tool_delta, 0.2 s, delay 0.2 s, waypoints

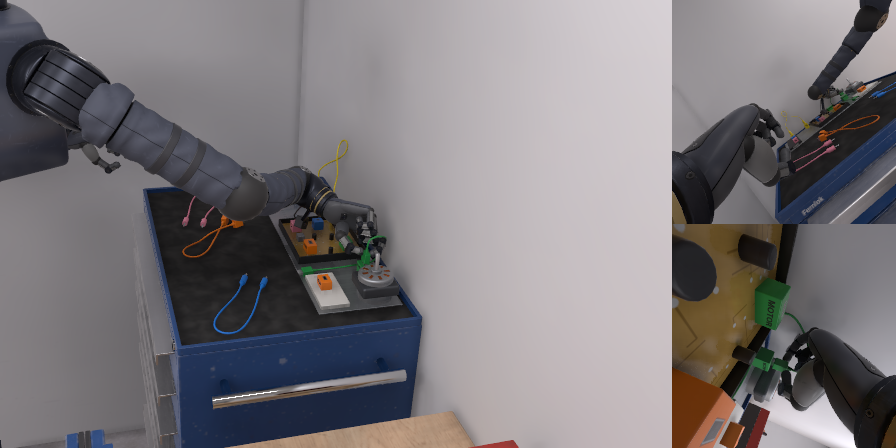R 108 786 1426, 26 40 -88, 96 2 30, 3, tips 12 35 106, 18 63 110, 7 45 63, -10 43 56, -22 42 51. L -432 718 1680, 74 67 -3, -67 74 4, 8, tips 17 -30 106, 18 -64 108, 6 -43 74, -10 -40 66, -21 -39 60. Base. Camera 841, 3 45 89, 100 -6 0

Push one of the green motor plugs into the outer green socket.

R489501499499503503503t504496500i500500498m500498510r500497509l500497507 L500500500500500500501t500500500i500500501m500500499r500500500l500500500 B500500500
